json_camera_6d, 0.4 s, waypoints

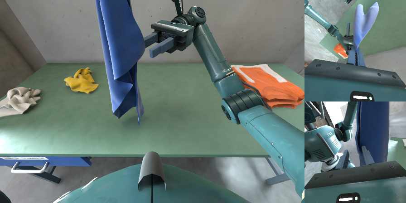R -13 -131 296, -69 60 -41, -72 -49 49, 40. L -76 -299 175, 37 61 70, -61 -41 68, 3. Base. Head 0 45. Camera 1286, 0 -71 -71
{"right": {"position": [-0.013, -0.131, 0.296], "rotation": [-0.092, -0.631, -0.770, -0.717, -0.494, 0.491], "gripper": 0.040}, "left": {"position": [-0.076, -0.299, 0.175], "rotation": [-0.705, 0.674, -0.220, -0.606, -0.411, 0.681], "gripper": 0.003}, "base": [0.000, 0.000, 0.000], "head": [-0.001, 0.787]}

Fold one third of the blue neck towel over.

{"right": {"position": [-0.020, -0.125, 0.291], "rotation": [-0.091, -0.633, -0.769, -0.717, -0.494, 0.491], "gripper": 0.040}, "left": {"position": [-0.076, -0.299, 0.175], "rotation": [-0.706, 0.673, -0.219, -0.604, -0.413, 0.681], "gripper": 0.000}, "base": [0.000, 0.000, 0.000], "head": [-0.001, 0.786]}
